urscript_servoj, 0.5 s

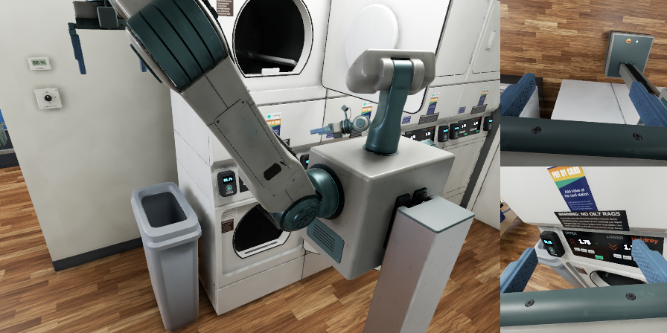R joints 28 44 106 75 -63 0, 670 -355 1268, 76 55 -35, 47 -83 -30, 110. L joints 12 144 79 142 -110 -7, 353 529 1639, 0 0 -100, 0 -100 0, 110. Torso joints 878. Camera -373 591 1726, 79 -44 -43, -48 -88 2
servoj([0.4906, 0.7659, 1.8497, 1.3042, -1.0982, -0.0064]) # right
rq_move(0) # right
servoj([0.2075, 2.5198, 1.3853, 2.4848, -1.9248, -0.1167]) # left
rq_move(0) # left
set_torso([0.878])

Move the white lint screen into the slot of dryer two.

servoj([0.7351, 0.3967, 1.8454, 0.8161, -1.1498, -0.0098]) # right
servoj([0.2095, 2.5190, 1.3864, 2.4849, -1.9255, -0.1160]) # left
